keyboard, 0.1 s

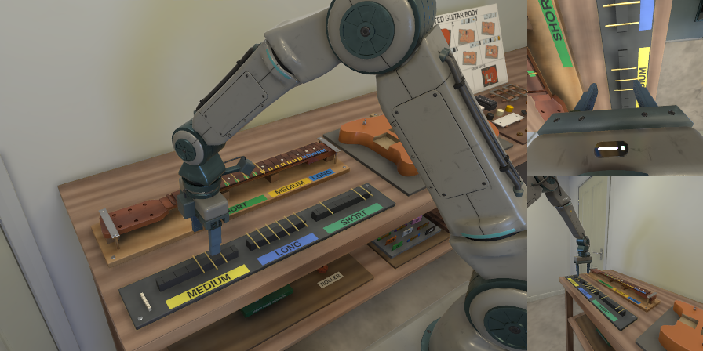R -98 590 598, -1 100 1, 55 1 -84, 65. Base. Camera 650, 2 59 81, 100 -3 0

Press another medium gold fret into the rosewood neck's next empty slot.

> a2 f8 s7
